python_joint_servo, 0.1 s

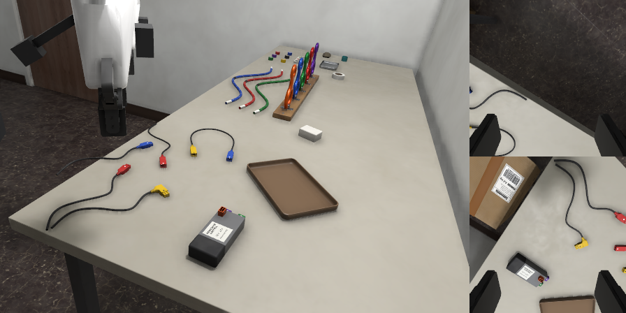R joints 6 8 27 108 -4 65 -146, 497 -70 217, 0 0 -100, 0 100 0, 89. L joints 90 -38 -87 124 -43 66 -156, 510 389 154, 0 0 -100, 0 100 0, 89. Camera 527 -534 417, 27 82 -50, 96 -26 10
right.servo_j([0.098, 0.142, 0.464, 1.886, -0.070, 1.129, -2.554])
right.gripper.move(0.089)
left.servo_j([1.570, -0.669, -1.520, 2.156, -0.746, 1.151, -2.718])
left.gripper.move(0.089)

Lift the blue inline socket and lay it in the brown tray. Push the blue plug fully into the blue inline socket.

right.gripper.move(0.085)
